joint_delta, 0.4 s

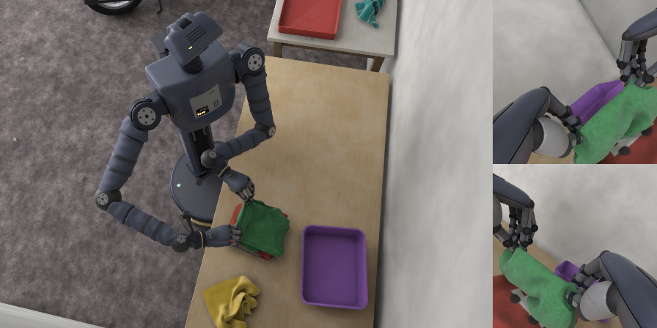R joints 42 55 -58 91 141 -39 -80, 543 -155 937, 17 59 -79, 35 71 61, 0, tips 18 45 121, 20 60 126, 4 55 125, -13 51 122, -28 53 109. L joints 26 0 -75 106 -52 -105 76, 459 -50 937, 61 12 -78, -73 -28 -62, 0, tips 12 -40 124, 21 -51 126, 6 -56 127, -12 -47 122, -28 -49 109. Torso joints 722. Base. Camera 945 -338 2382, -39 23 -89, 56 83 -2

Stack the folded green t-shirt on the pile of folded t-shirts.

R461506521499518494459500t501524487i500478491m501492496r500500500l500500500 L472488494477473513513500t508467482i498522490m499515492r500500500l500499500 B500500500
